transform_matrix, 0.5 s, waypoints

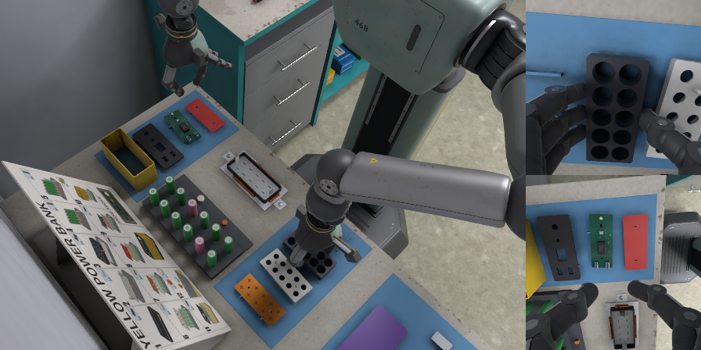R 437 -261 158, 0 1 -100, -100 0 0, 28, tips 0 -24 145, 23 99 132, 0 22 147, -23 99 132. L 470 164 21, 0 0 -100, 100 -1 0, 47, tips 0 32 145, 23 -32 146, 0 -32 146, -23 -32 146. Base. Camera 853 336 968, -40 -34 -85, -72 69 6
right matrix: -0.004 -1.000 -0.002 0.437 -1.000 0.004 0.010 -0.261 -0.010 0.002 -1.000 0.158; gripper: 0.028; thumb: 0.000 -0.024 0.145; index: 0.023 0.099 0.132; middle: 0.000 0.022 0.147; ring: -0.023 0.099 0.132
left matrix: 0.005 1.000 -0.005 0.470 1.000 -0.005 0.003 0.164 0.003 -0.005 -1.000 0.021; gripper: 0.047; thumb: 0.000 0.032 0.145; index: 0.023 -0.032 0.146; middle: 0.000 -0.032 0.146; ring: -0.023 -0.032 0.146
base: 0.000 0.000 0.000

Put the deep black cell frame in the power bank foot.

right thumb: 0.000 -0.024 0.146; index: 0.023 0.102 0.129; middle: 0.000 0.022 0.146; ring: -0.023 0.102 0.129
left matrix: 0.015 1.000 -0.004 0.465 1.000 -0.015 0.003 0.139 0.003 -0.004 -1.000 0.045; gripper: 0.032; thumb: 0.000 0.024 0.143; index: 0.023 -0.026 0.145; middle: 0.000 -0.027 0.146; ring: -0.023 -0.026 0.145
